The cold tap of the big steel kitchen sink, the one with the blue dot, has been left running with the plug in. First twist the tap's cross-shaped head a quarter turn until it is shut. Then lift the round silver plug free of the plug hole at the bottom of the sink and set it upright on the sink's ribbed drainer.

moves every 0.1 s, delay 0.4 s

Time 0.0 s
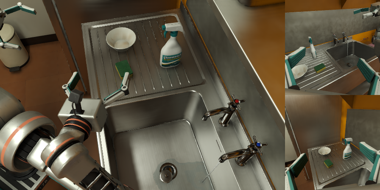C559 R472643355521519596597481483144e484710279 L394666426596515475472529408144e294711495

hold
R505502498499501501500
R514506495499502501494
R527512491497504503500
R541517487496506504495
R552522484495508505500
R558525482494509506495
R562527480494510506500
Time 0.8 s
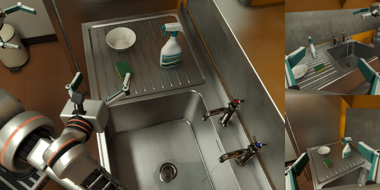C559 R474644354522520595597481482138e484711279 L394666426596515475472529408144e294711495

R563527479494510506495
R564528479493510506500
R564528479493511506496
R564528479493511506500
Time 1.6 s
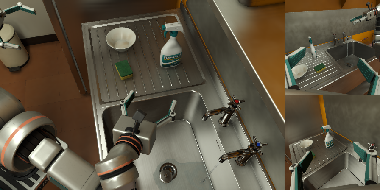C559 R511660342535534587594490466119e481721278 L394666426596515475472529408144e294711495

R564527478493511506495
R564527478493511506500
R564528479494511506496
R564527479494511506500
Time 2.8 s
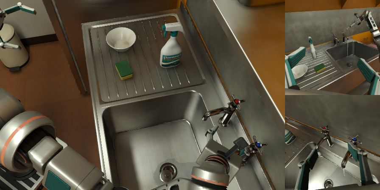C559 R572686321549560564579500439091e482710276 L394666426596515475472529408144e294711495

R517505493498504500497
hold
hold
hold
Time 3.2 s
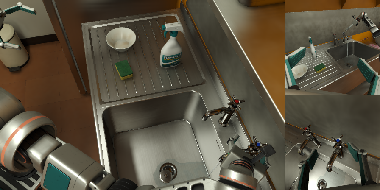C559 R588694315550567556574501433091e484697280 L394666426596515475472529408144e294711495

hold
hold
hold
R505507506500501500500
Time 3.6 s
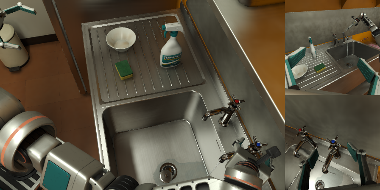C559 R591694314551567554572500431088e485694281 L394666426596515475472529408144e294711495

R511516511500501500494
R517525518
R521529521500500500486
R521529522
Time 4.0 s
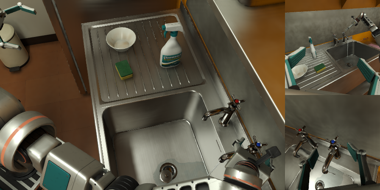C559 R591694314551567554572500431088e485694281 L394666426596515475472529408144e294711495

R519526520
R516521517
R513517514
R509510509
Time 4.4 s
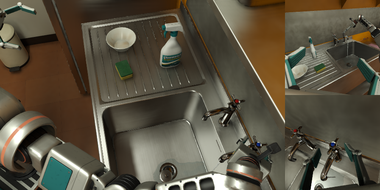C559 R596702319551567553572500431072e486694282 L394666426596515475472529408144e294711495

hold
hold
R501501501500501500460
R500501500500501500460
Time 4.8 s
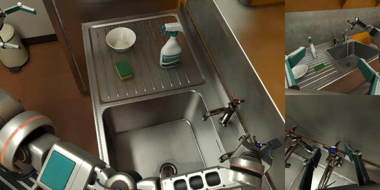C559 R601709325551567553572500431072e487691286 L394666426596515475472529408144e294710495

R500501500500500500460
hold
R499499501501499500468
R499499501500500500500
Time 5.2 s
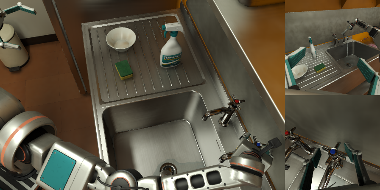C559 R602710325552567553572500430072e488690287 L394666426596515475472529408144e294711495

R499500501500501500500
R500500500500505500500
R500500500500510500500
R501500499500516500500
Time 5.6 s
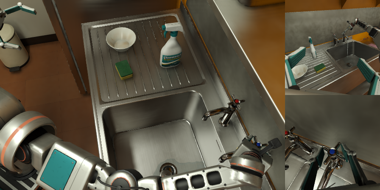C559 R602710325552567553572500430053e488691287 L394666426596515475472529408144e294711495

R501500499500520500500
R501500499501524500500
R501499499501525500500
R501499499501526500500
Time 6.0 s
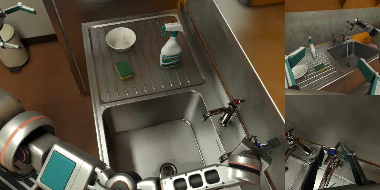C559 R602710325555567550568500426053e487692286 L394666426596515475472529408144e294711495

R501499499501526499500
R500499499501526499500
R500500499501526499500
R500500499500525499500
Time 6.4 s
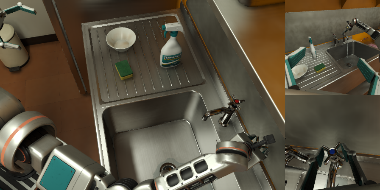C559 R603710325565567535547500412053e485699281 L394666426596515475472529408144e294711495

R500500499500525499500
R500500499500526500500
R500500499500526500500
R500499499500526500500
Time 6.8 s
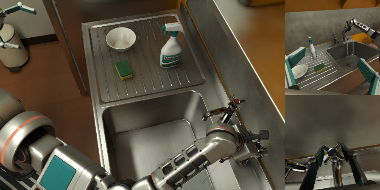C559 R603710325572567515521500402053e485700281 L394666426596515475472529408144e294710495

R500499499500526500500e508477524
R500499499500526499500
R499500500500526499500
R499500500500524499500e506470534
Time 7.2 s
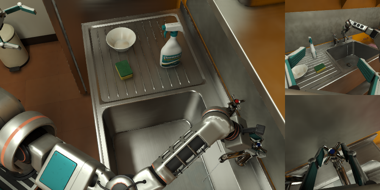C559 R603710324574567495493500400053e487695285 L394666426596515475472529408144e294710495

R499500500500522499500
R499500500500519499500
R499500500500517500500e503478534
R499500500500516500500
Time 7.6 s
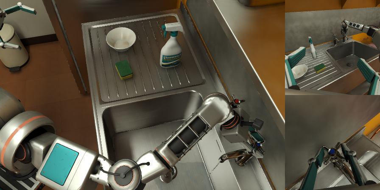C559 R603710324569567474466500406053e489687293 L394666426596515475472529408144e294710495

R499499500500514500500
R499499500499510499500
R499499501500507499500
hold
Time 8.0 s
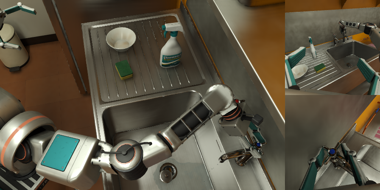C559 R603710324563567461447500415053e491679304 L394666425596515475472529408144e294711495

hold
hold
R499499500500504499513e500493508
R499499500500502499500e498493502
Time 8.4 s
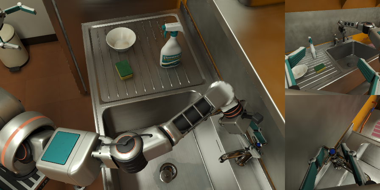C559 R603710324561567457443499418053e491676308 L394666425596515475472529409144e294711495

R498499499500500499500e497493496
R497498500500498500500
R492492503500498500500
R484483509e493487491
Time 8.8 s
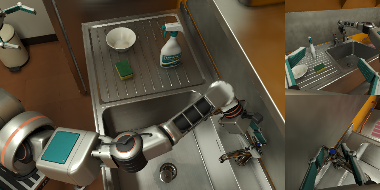C559 R603710324561567457443500418056e491676309 L394666425596515475472529408144e294711495

R472472516501499500500e489477489
R460467518501498501500e484468485
R448476513501497503500
R439490505501495505503
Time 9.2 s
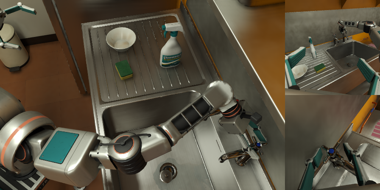C559 R601709324562567458444500417066e490674307 L394666426596515475472529408144e294711495

R438505498501493506500
R440513494501492507500e486518448
R443517493501492507500e486520453
R445518494501492507500e482511458
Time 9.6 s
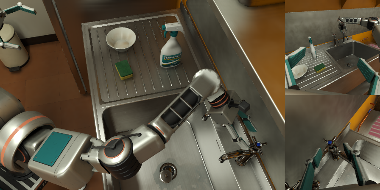C559 R588699329562567460446500416066e486666301 L394666426596514475472529409144e294711495

R445519494501492507500e475496463
R442521493502492507500e468486463
R438525491502492508503e464487462
R437532490502491509500
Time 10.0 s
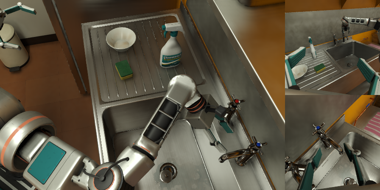C559 R569703328562571467454499411069e480669284 L394666425596514475472529409144e294711495

R438539491502490509500
R444547493502490509500
R451554495502490509500
R460561497502491508500
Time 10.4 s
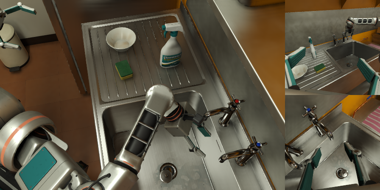C559 R551709326560575474463498407072e471668272 L394666426596514475472529409144e294711495

R469566499502491508500
R479569501502492507500
R487571503501492506500
R493572504501493506500e508520497
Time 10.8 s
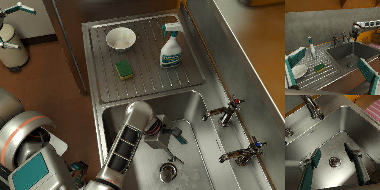C559 R534724324556581482474497404072e461670260 L394666425596515475472529409144e294711495

R496572504501493505503
R497571504502493505500
R497571504502493505500
R498572504502493505500
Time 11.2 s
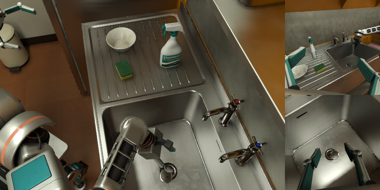C559 R527746324552585488483497402072e458675256 L394666425596515475472529409144e294711495

R498572504501493504500
R498571503501494504500
R498567503501494504500
R498558503502495504500
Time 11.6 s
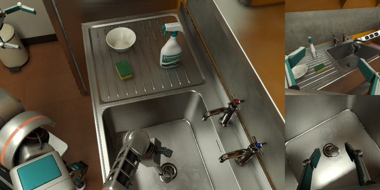C559 R526769325548588494490498400075e462681257 L394666426596515475472529408144e294711495

R498547502501495503500
R499530501
hold
hold
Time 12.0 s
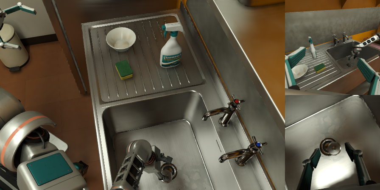C559 R526792326544590498497499400075e469687262 L394666426596515475472529408144e294710495

hold
hold
R505510500501500500477
R510520500501500500471
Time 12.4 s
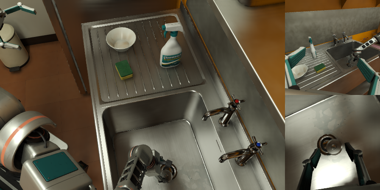C559 R526801327542591500501500400075e473691265 L394666426596515475472529408144e294710495

R512529500
R510532500
R506528500
R503523499
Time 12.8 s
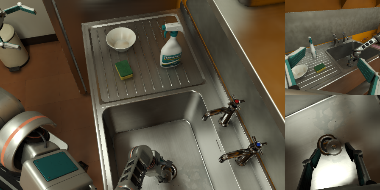C559 R526803327542591500501500400075e473691265 L394666426596515475472529408144e294711495

R501515500
hold
hold
R500501500500500500460
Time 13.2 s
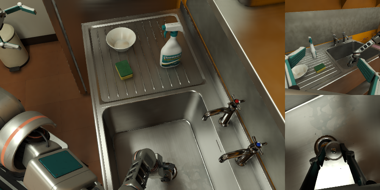C559 R529812327542591501501500400046e477696269 L394666426596515475472529408144e294711495

R500500500500500500460
R500500500500500500460
R500500500500500500477
R500498500
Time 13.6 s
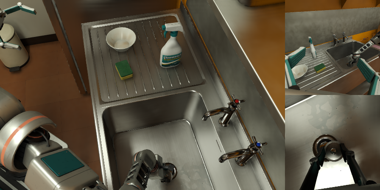C559 R530815327542591501501500400046e478698270 L394666426596515475472529408144e294711495

R500489500
R500478500
R500470500e489489487
R500468500e487489485
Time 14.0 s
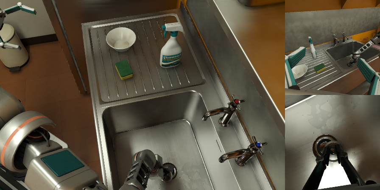C559 R530815327542591501501500400019e478698270 L394666426596515475472529408144e294711495

R500476500
hold
hold
hold
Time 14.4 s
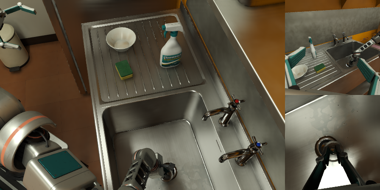C559 R530809327542591501501500400019e476695268 L394666426596515475472529408144e294711495

hold
hold
R499491505500499500500
R498480511500497500500
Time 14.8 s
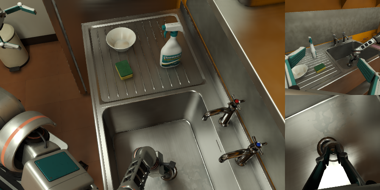C559 R530804327542591501501500400019e474693266 L394666426596515475472529408144e294711495

R496465519500494500500
R494454525500493500500
R493447530500491500500
R493443532500491500500
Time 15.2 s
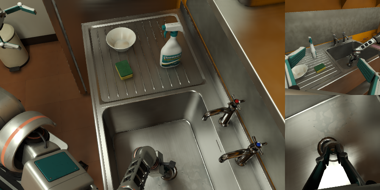C559 R529803327542591501501500400019e474693265 L394666426596515475472529408144e294711495

R492441534500490500500
R492440534500490500500
R492439534500490500500e502499503
R492439534500490500500e504503503
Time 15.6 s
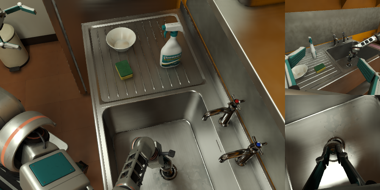C559 R528788335542591504509500400019e472690264 L394666426596515475472529408144e294711495

R492439534500490500500
R492440534500490501500
R492441536500490500500
R491443539500489500500
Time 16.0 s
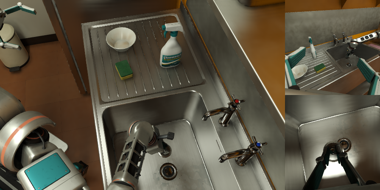C559 R525769346542590509520500402019e471688263 L394666426596515475472529408144e294711495

R490447543500489500500
R489452548500488500500
R487460554500488500500
R486468559500488500500
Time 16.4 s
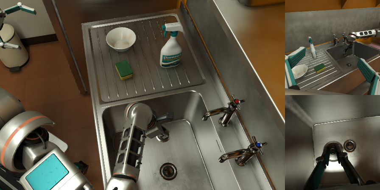C559 R523749358540591514531500405019e474690267 L394666426596515475472529408144e294711495

R485477564500488500500e532535571
R484484567500488500500
R484491568500488500500e520513569
R483495569500488499500e515502563
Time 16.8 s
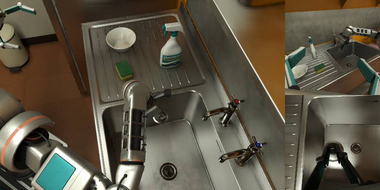C559 R520734373538591519544500410019e484697278 L394666425596515475472529408144e294711495

R484498569500488499500e511495559
R484499569501488499500e507493556
R484503567501489500500e504493553
R485509563501489500500e501496548
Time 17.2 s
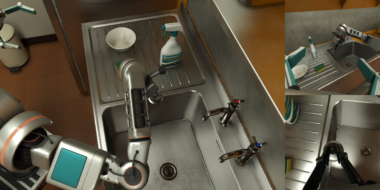C559 R515729394534591523555500417019e493707301 L394666425596515475472529408144e293710495

R488523550501491500500e500505534
R492534535
R495538518
R498535508
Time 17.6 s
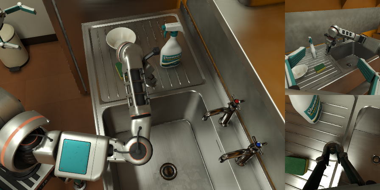C559 R510729417531591527566500425019e497705320 L394666425596515475472529408144e294710495

R499528502501499500500
R500522500
R500515500
hold
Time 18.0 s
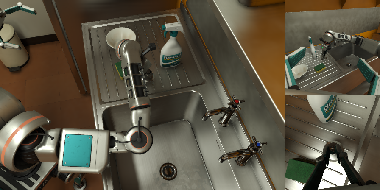C559 R508739428530591529570500429019e497708330 L394666426596515475472529408144e294711495

hold
hold
hold
R500501500500500500531
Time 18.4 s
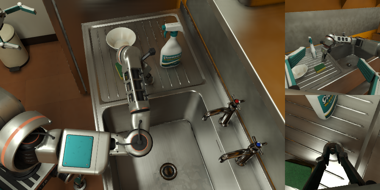C559 R508746428530591530571500429019e496712329 L394666426596515475472529408144e294711495

R500498500
R500489500
R499477499500500500536
R495463495
